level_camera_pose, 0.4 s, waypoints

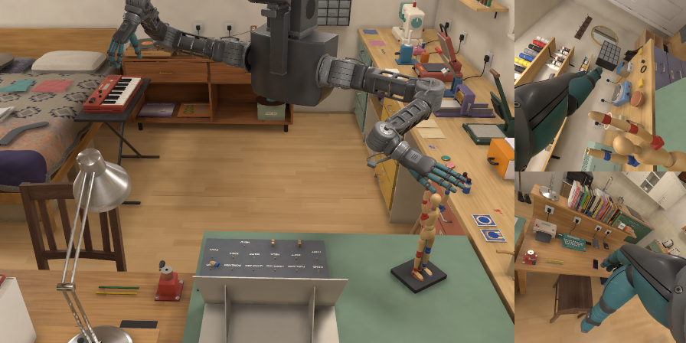R -482 577 1741, 0 100 0, -52 0 -85, 96, tips 15 -12 123, 21 106 124, 4 106 125, -13 107 122. L 532 795 1205, 63 78 -3, -42 37 83, 30, tips 56 -104 75, 26 -143 97, 4 -154 102, -17 -145 98. Base. Camera 1186, 0 52 85, 100 0 0
R379644685500600500448500415096t500500500i500500500m500500500r500500500 L633699551563578497458537583030t500500500i500500500m500500500r500500500 B500500500

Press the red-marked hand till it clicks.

L635703549549587491437542565030i500501501
